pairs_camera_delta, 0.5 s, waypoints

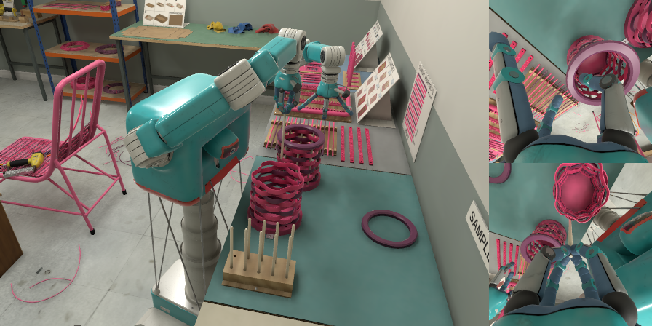R 130 -170 1189, -2 84 55, -83 -32 45, 1, tips 0 -7 123, 7 0 123, 0 8 123, -8 0 122. L 299 -185 1396, -1 84 54, -21 52 -83, 39, tips 0 26 123, 95 0 110, 0 -26 123, -95 0 109. Base. Camera 880, 2 -84 -54

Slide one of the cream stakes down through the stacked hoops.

R: position x=-2 y=+104 z=+66 rotation rx=+0.1 ry=-0.2 rz=+0.2 grip=-1 thumb thumb_x=+0 thumb_y=+22 thumb_z=-16 index index_x=-28 index_y=+0 index_z=-24 middle middle_x=+0 middle_y=-32 middle_z=-25 ring ring_x=+29 ring_y=+0 ring_z=-24 | L: position x=+0 y=+0 z=+0 grip=+1 thumb thumb_x=+0 thumb_y=+1 thumb_z=+0 index index_x=+2 index_y=+0 index_z=-2 middle middle_x=+0 middle_y=+0 middle_z=+0 ring ring_x=-2 ring_y=+0 ring_z=-2
